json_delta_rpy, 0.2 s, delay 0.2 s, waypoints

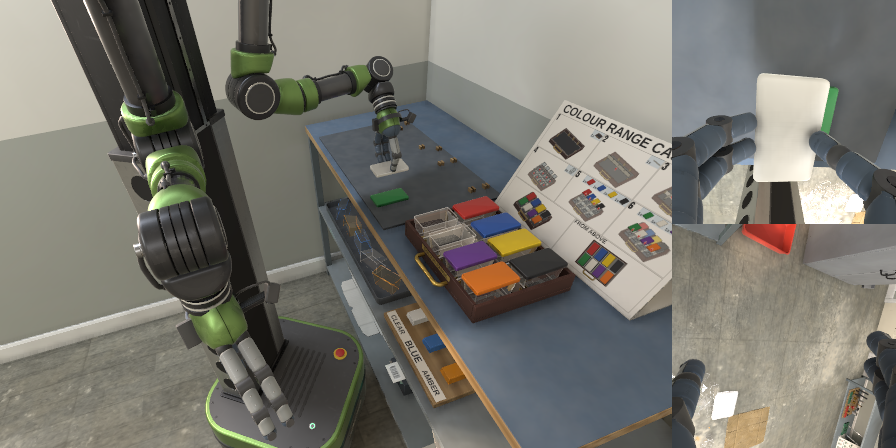R 294 -427 174, 46 -31 -83, 69 -47 56, 126, tips 0 -75 146, 12 74 147, -12 74 147. L 284 337 99, 3 -5 -100, 60 -79 6, 42, tips 0 29 145, 12 -29 146, -12 -30 146. Base. Camera 513 -628 643, -31 73 -60, 94 33 -9

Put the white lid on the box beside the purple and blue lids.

{"right": {"position": {"x": 0.6, "y": 0.1, "z": 0.1}, "index": {"index_x": 0.0, "index_y": -0.1, "index_z": 0.0}, "middle": {"middle_x": 0.0, "middle_y": -0.1, "middle_z": 0.0}}, "left": {"position": {"x": 106.3, "y": -121.7, "z": 10.0}, "rotation": {"roll": -0.2, "pitch": -0.4, "yaw": 0.0}, "grip": 0.22, "thumb": {"thumb_x": 0.0, "thumb_y": -10.7, "thumb_z": -2.6}, "index": {"index_x": 0.0, "index_y": 8.3, "index_z": -2.0}, "middle": {"middle_x": 0.0, "middle_y": 8.0, "middle_z": -1.3}}, "base": {"forward": 0.1, "left": -0.1, "turn_left": 0.0}}
